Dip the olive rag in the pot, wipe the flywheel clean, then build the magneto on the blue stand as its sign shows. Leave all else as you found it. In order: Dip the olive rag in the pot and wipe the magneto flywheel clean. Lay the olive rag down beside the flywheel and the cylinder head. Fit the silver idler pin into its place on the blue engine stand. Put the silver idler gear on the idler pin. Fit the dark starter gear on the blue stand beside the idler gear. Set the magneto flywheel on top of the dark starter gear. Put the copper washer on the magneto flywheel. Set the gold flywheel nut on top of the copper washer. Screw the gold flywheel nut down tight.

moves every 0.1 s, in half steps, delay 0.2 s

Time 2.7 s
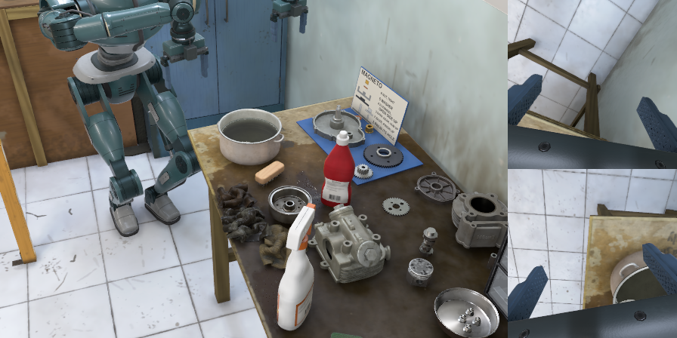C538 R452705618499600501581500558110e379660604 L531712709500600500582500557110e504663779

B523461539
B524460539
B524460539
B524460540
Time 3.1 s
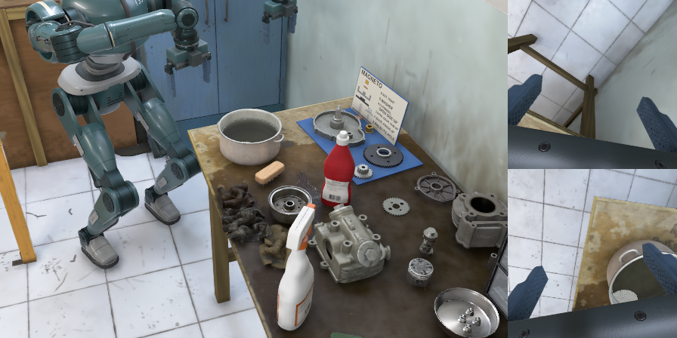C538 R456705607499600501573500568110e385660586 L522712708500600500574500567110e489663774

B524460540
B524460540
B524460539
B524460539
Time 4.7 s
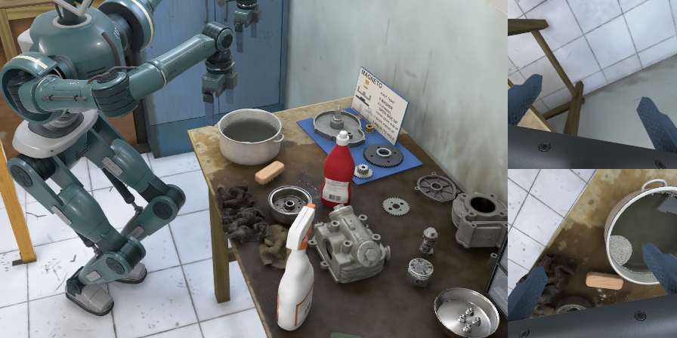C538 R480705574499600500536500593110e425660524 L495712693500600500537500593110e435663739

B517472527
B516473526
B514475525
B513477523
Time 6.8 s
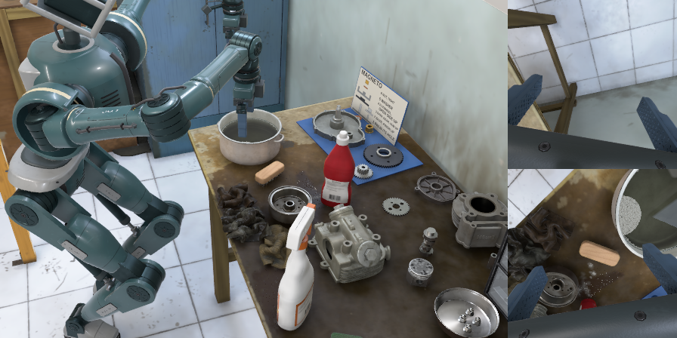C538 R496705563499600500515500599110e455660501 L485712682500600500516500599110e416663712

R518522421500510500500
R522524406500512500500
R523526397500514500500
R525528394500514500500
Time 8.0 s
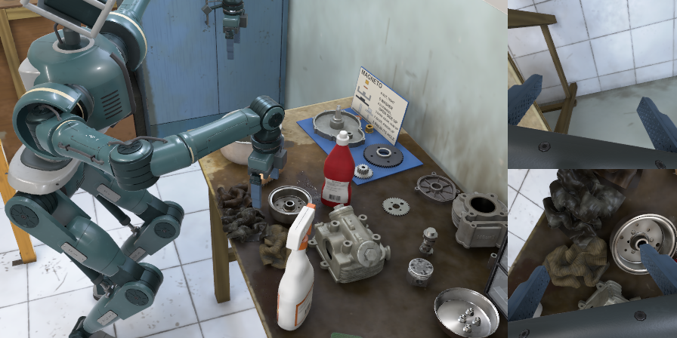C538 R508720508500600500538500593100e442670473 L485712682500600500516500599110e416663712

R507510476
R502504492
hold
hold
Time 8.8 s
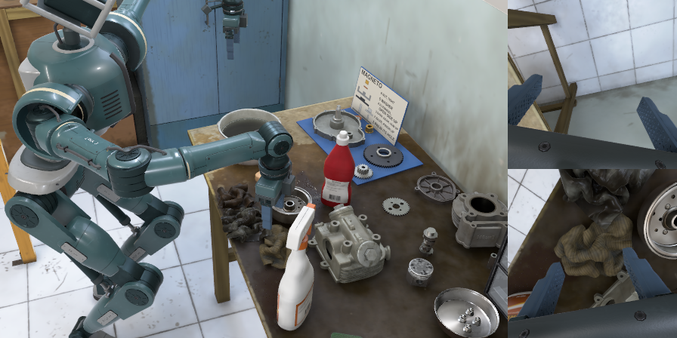C538 R512728496500600500538500592068e441673471 L485712682500600500516500599110e416663712

R519562490
R511550497
R505542499
R502538501
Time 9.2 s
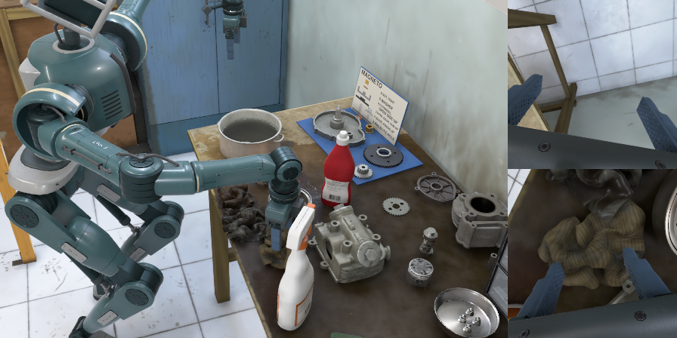C538 R517741493500600500538500592068e444680475 L485712682500600500516500599110e416663712

R500524500
hold
hold
R500502500500500500490
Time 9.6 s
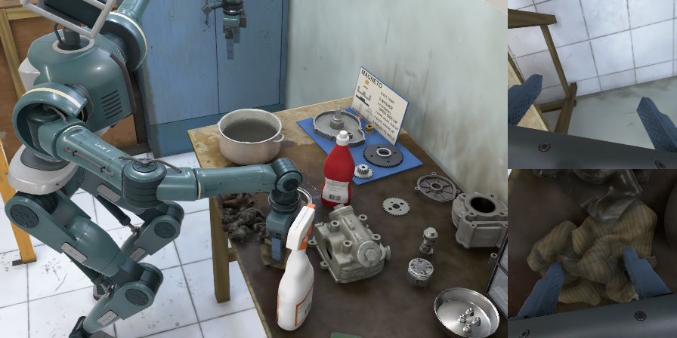C538 R518748493500600500538500592068e445683476 L485712682500600500516500599110e416663712

R500502500500500500490
R499502502500500500490
R499502502502500501490
R500502500502500501490
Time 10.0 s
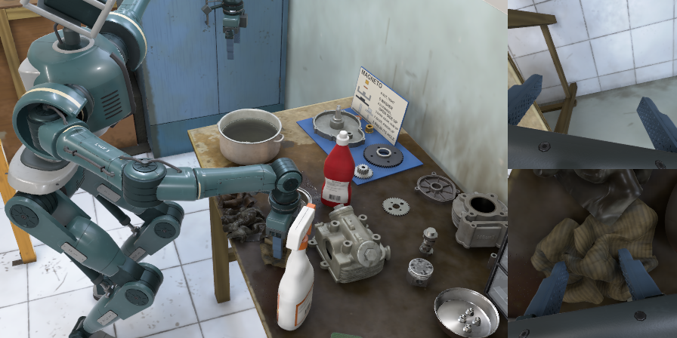C538 R518748493500600499538501592058e445683476 L485712682500600500516500599110e416663712

R500502500500500500490
R499502502501500498490
R499502502501500498490
R500502500502500501490
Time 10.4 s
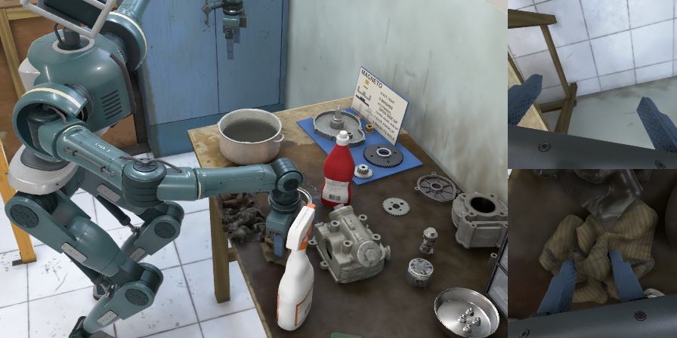C538 R518748493500600499538501592040e445683476 L485712682500600500516500599110e416663712

R500502500502500501490
R499502502500500500490
R499502502500500500490
R500502500500500500490
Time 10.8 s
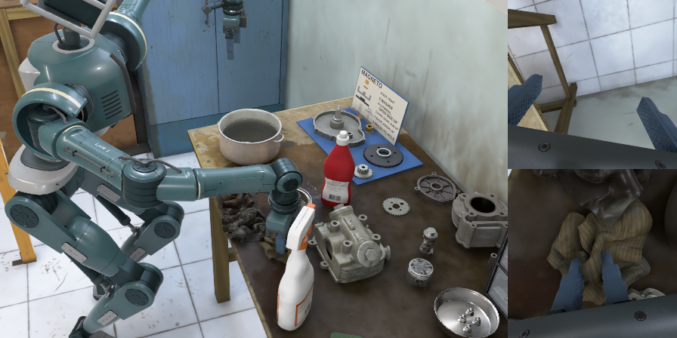C538 R517748493500600500538500592019e445683476 L485712682500600500516500599110e416663712

R500502500500500500494
R500502500500500500494
R500502500500500500495
R500502500500500500495
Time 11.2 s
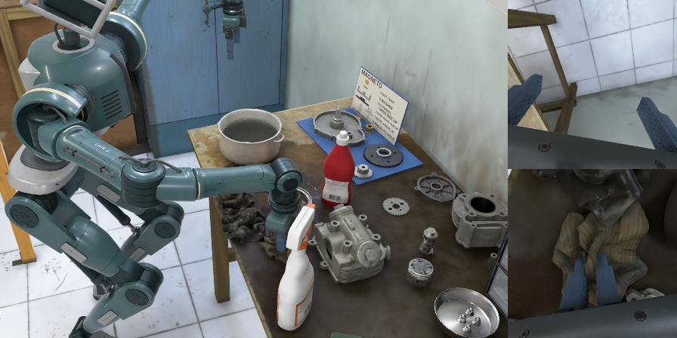C538 R517748493500600500538500592009e445683476 L485712682500600500516500599110e416663712

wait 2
R500474500
R500444500
R500412500
R499396502
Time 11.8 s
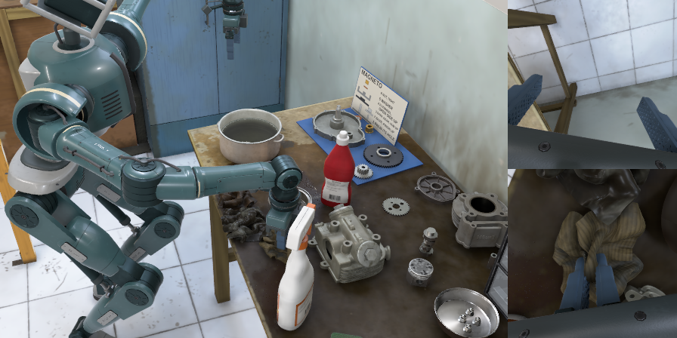C538 R518745493500600500538500592009e445683476 L485712682500600500516500599110e416663712

R499386502
R497388505
R493394524
R491406548
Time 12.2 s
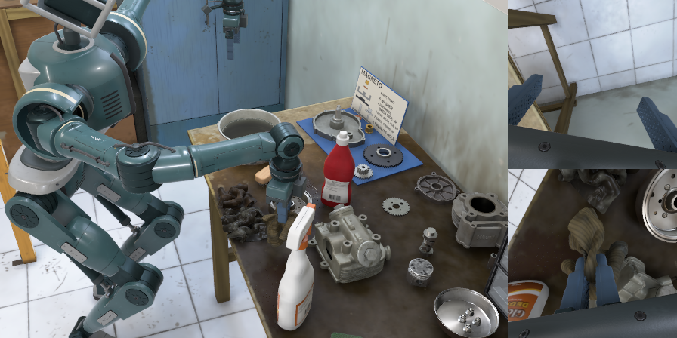C538 R518722493500600500538500592009e444673476 L485712682500600500516500599110e416663712

R485434577
R480466597e511472525
R479486608
R480498611
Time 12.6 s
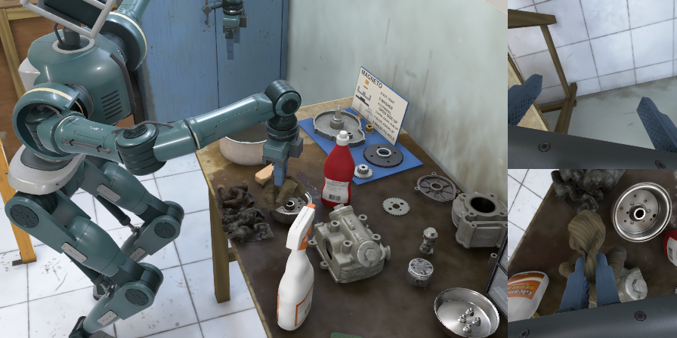C538 R516706503500600500538500592009e446665479 L485712682500600500516500599110e416663712

R479502612
R480502611502500501500
R480502611
R480502611
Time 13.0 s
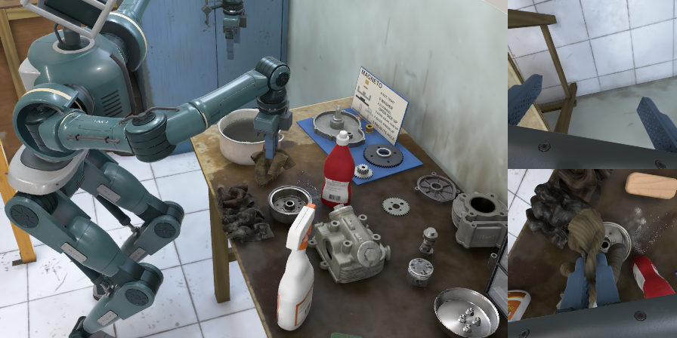C538 R511704530500600499538500592009e449662486 L485712682500600500516500599110e416663712

R478502610
R477502611
R480502611
R480500611
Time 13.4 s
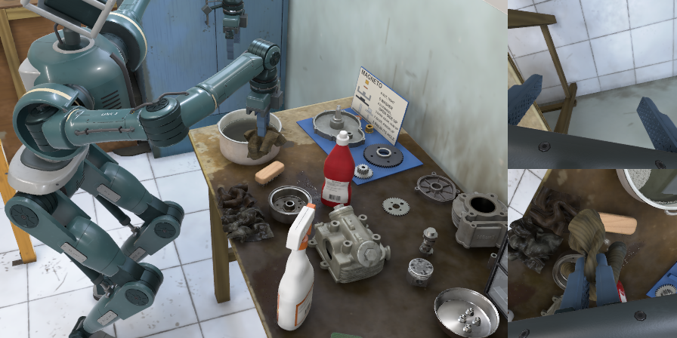C538 R507705551500600500538500592009e455661498 L485712682500600500516500599110e416663712

R480500611
R480502611
R479506608
R481512600
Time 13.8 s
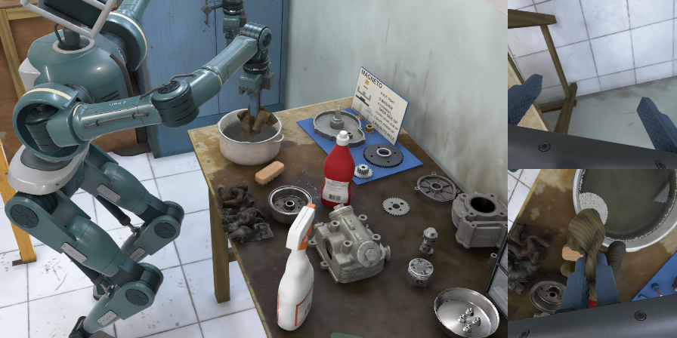C538 R502705578500600500538500592009e459660515 L485712682500600500516500599110e416663712

R488534569
R493560535e505522524
R499574513
R500578504
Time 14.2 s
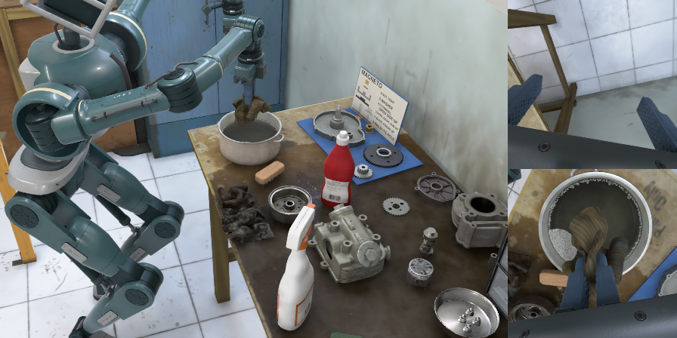C538 R498710596500600500538500592009e459662532 L485712683500600500516500599110e416663712

R500578500
R501574498
R501564498
R500548500
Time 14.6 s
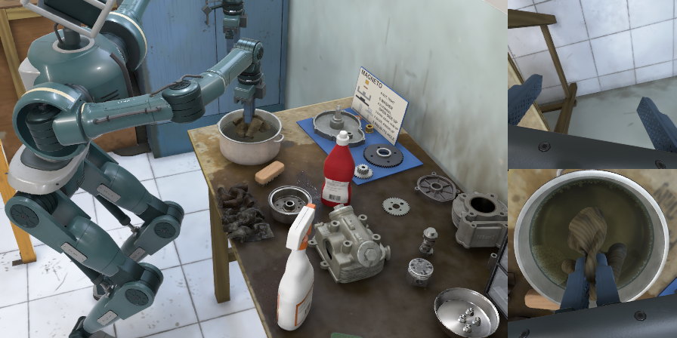C538 R498727597500600500538500592009e461669532 L485712682500600500516500599110e416663712

R500526500
R500508500
hold
hold
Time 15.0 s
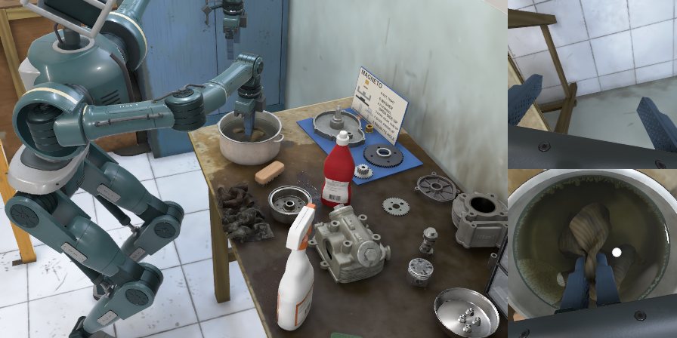C538 R498736597500600500538500592009e462674531 L485712682500600500516500599110e416663712

hold
R500472500
R500442500
R500422500
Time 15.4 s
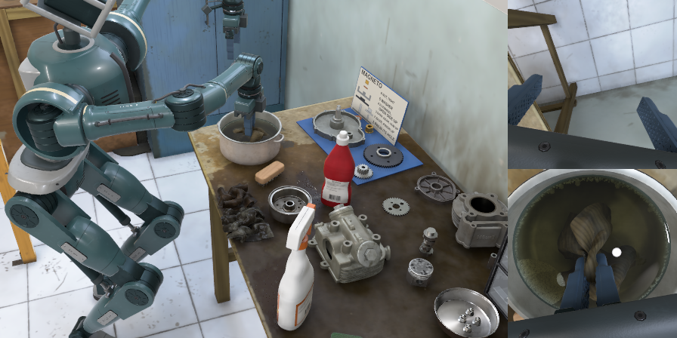C538 R498736597500600500538500592009e462674531 L485712682500600500516500599110e416663712

R500414500
R501408498
R502412492
R512432463
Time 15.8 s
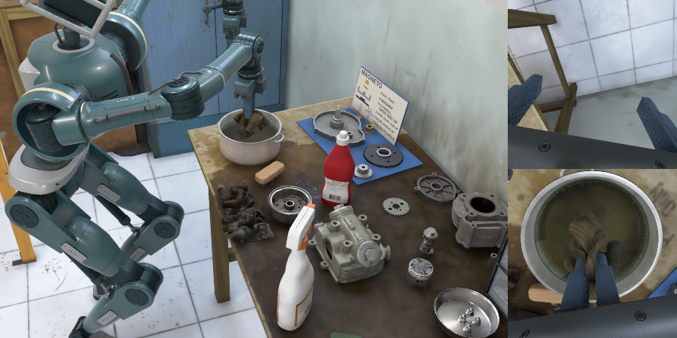C538 R498718597500600500538500592009e461667532 L485712682500600500516500599110e416663712

R526456432
R534480409
R538494399501500498500
R538500395499500497500
